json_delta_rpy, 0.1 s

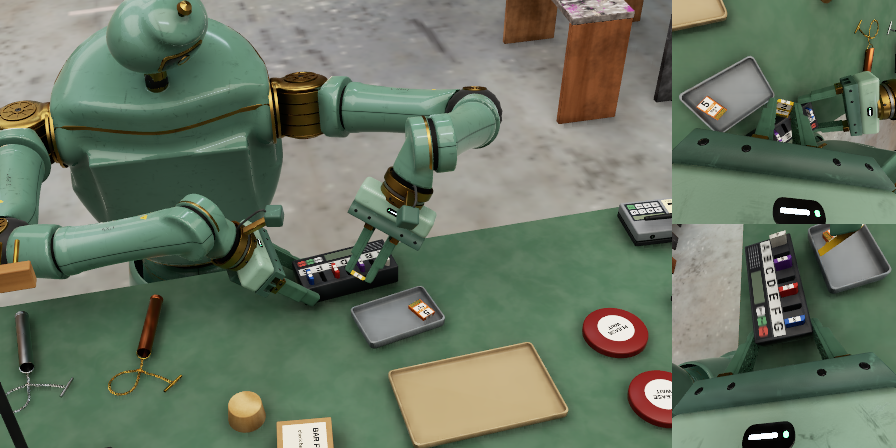R 520 194 881, -12 69 -71, 99 17 0, 70. L 583 278 949, 14 -49 -86, -45 -81 38, 21. Camera 1515 144 1801, -77 8 -63, 14 99 -4

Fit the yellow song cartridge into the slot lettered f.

{"right": {"grip": 0.54}, "left": {"position": {"x": -8.6, "y": -4.6, "z": 3.1}, "rotation": {"roll": -3.1, "pitch": -6.9, "yaw": -5.5}, "grip": 0.00}}
